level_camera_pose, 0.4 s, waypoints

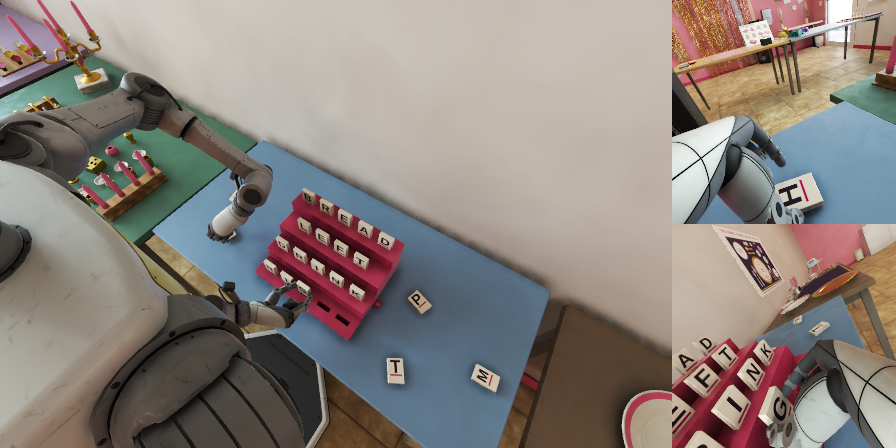R -105 783 300, 55 38 74, 79 4 -61, 22, tips 14 24 134, 17 75 135, 7 49 68, -11 47 60. L -370 814 517, -27 93 26, 70 0 72, 35, tips 13 -15 134, 16 -86 135, 7 -47 80, -11 -43 71. Base. Camera 852, -1 83 55, 100 2 0
R474696325555538574579504439022t500500500i500500500m500500500r500500500 L407704379473593526570500572035t500500500i500500500m500500500r500500500 B500500500

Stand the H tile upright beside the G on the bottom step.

R474699325555538574579504439006t501517496i502483496 Lm499500500r500500499
